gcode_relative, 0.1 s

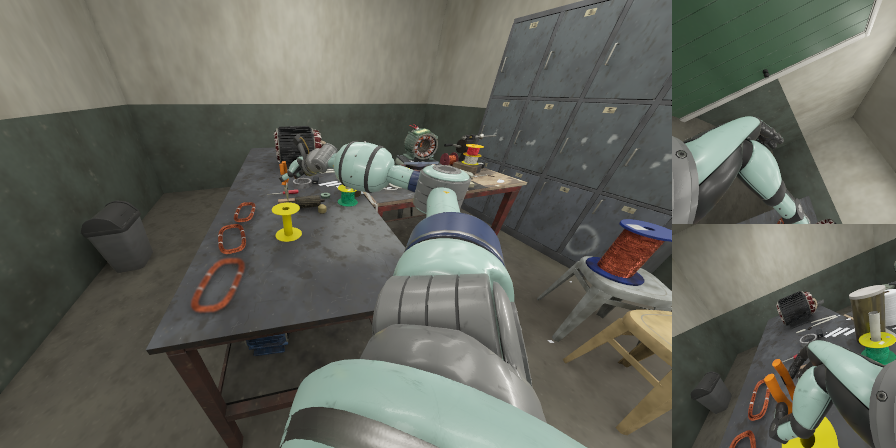R 590 -680 242, 78 27 -57, 33 -94 1, 23, tips 16 21 107, 17 73 107, 6 45 63, -10 43 56. L 470 66 294, 37 -91 17, -93 -36 10, 96, tips 15 12 123, 21 -106 124, 4 -106 125, -13 -107 122. Camera 87 -81 501, 38 -77 -51, -90 -44 1

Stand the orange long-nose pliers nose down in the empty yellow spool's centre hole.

T1 G91 G1 X2.5 Y1.8 Z-9.7 A0.0 B0.0 C0.0 S7.4
